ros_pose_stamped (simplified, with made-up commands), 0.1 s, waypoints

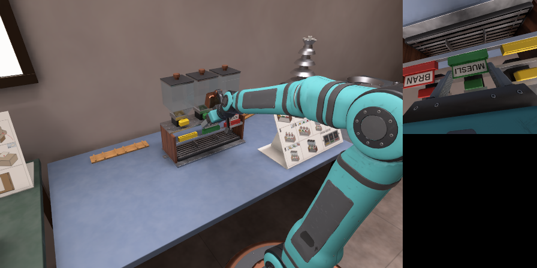R 596 -207 162, 69 -18 -70, 25 97 0, 79. Base. Camera -47 526 668, 60 -62 -50, -72 -69 -1
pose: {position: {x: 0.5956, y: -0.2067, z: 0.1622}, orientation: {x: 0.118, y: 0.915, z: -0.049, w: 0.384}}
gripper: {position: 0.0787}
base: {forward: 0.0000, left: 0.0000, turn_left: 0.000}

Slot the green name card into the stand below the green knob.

pose: {position: {x: 0.5955, y: -0.2063, z: 0.1611}, orientation: {x: 0.113, y: 0.913, z: -0.048, w: 0.389}}
gripper: {position: 0.0688}
base: {forward: 0.0006, left: 0.0004, turn_left: 0.000}
